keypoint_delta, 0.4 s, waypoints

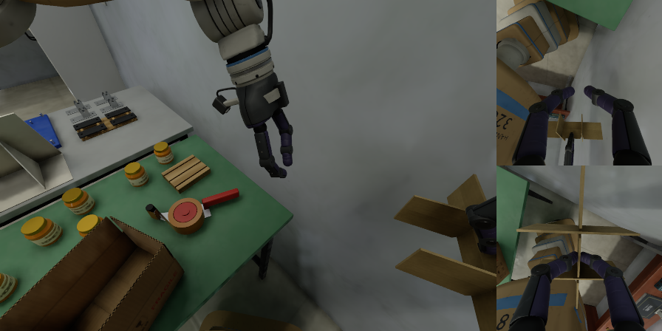R 285 231 92, 6 100 -2, 91 -7 -42, 0, tips 0 -7 145, 0 6 146. L 61 252 243, 36 91 -23, 43 6 90, 14, tips 0 16 146, 0 -15 146. Base. Camera 627, 0 72 69, 100 0 0

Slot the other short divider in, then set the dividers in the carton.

R502500499502499497502499497t500521488i500469480 L500500501503501504499501496t500500500i500500500 B500500499
